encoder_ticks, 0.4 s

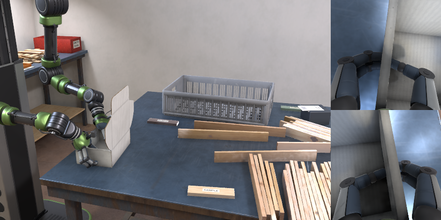R joints -8 -13 99 40 -58 65, 491 -121 5, 59 -4 -81, 8 -99 11, 4, tips 0 -6 124, 12 14 129, -12 15 128. L joints -17 -19 105 28 -45 93, 453 108 9, 53 15 -84, 20 -98 -4, 4, tips 0 11 126, 12 -10 128, -12 -11 127. Torso joints 684. Base. Camera 1251 -1220 717, -36 87 -34, 93 38 -1
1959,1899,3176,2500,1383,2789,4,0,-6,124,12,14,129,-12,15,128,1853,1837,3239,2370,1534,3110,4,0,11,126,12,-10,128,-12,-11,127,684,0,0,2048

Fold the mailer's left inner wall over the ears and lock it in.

1962,1895,3184,2501,1380,2788,1,0,-6,124,12,13,129,-12,15,128,1852,1832,3246,2373,1534,3106,0,0,11,126,12,-10,128,-12,-10,127,682,0,0,2048
